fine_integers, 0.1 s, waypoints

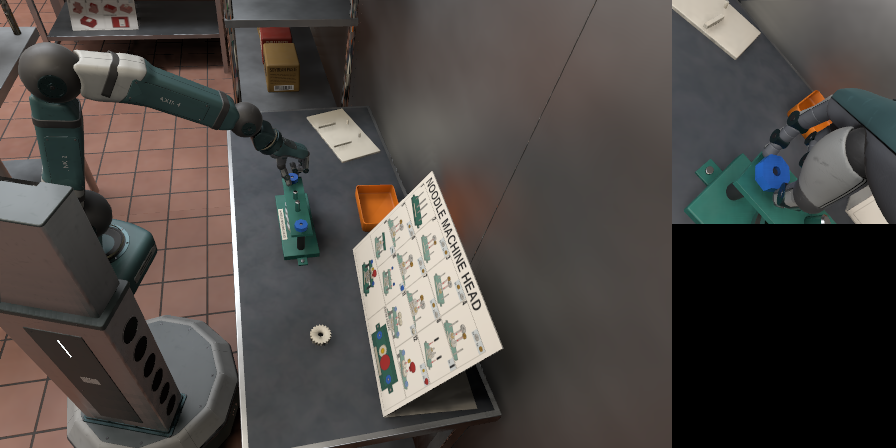R 319 -421 103, 0 0 -100, 50 -87 0, 6, tips -1 32 123, 28 61 125, 6 45 70. Base. Camera -543 -612 883, 68 5 -73, 15 -99 7
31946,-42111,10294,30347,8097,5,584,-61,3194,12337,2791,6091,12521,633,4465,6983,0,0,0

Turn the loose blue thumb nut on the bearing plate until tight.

31786,-42198,10241,30415,7910,37,26,1241,3758,12289,2162,5344,12230,632,4464,6905,1,0,-4
